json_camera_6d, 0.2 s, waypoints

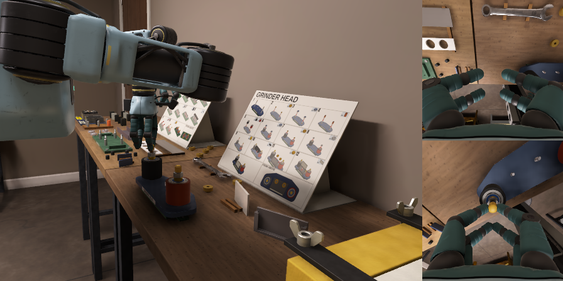R -181 11 895, -2 98 21, -4 21 -98, 10, tips 18 -13 130, 19 13 131, -19 6 128, -19 -7 128. L -152 -104 1061, -2 98 21, 48 19 -86, 24, tips 19 20 109, 19 -20 109, -19 -19 109, -19 20 109. Base. Camera 334, 3 -98 -21
{"right": {"position": [-0.181, 0.011, 0.895], "rotation": [0.999, 0.031, -0.030, -0.035, 0.205, -0.978], "gripper": 0.010, "thumb": [0.018, -0.013, 0.130], "index": [0.019, 0.013, 0.131], "middle": [-0.019, 0.006, 0.128], "ring": [-0.019, -0.007, 0.128]}, "left": {"position": [-0.152, -0.104, 1.061], "rotation": [0.877, -0.080, 0.474, 0.480, 0.192, -0.856], "gripper": 0.024, "thumb": [0.019, 0.020, 0.109], "index": [0.019, -0.020, 0.109], "middle": [-0.019, -0.019, 0.109], "ring": [-0.019, 0.020, 0.109]}, "base": [0.000, 0.000, 0.000]}

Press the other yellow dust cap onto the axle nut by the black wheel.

{"right": {"position": [-0.181, 0.016, 0.895], "rotation": [0.999, 0.031, -0.030, -0.036, 0.208, -0.978], "gripper": 0.000, "thumb": [0.018, -0.005, 0.127], "index": [0.019, 0.000, 0.125], "middle": [-0.019, 0.001, 0.126], "ring": [-0.019, -0.002, 0.126]}, "left": {"position": [-0.152, -0.104, 1.061], "rotation": [0.877, -0.080, 0.473, 0.480, 0.192, -0.856], "gripper": 0.024, "thumb": [0.019, 0.020, 0.109], "index": [0.019, -0.020, 0.109], "middle": [-0.019, -0.019, 0.109], "ring": [-0.019, 0.019, 0.109]}, "base": [0.000, 0.000, 0.000]}
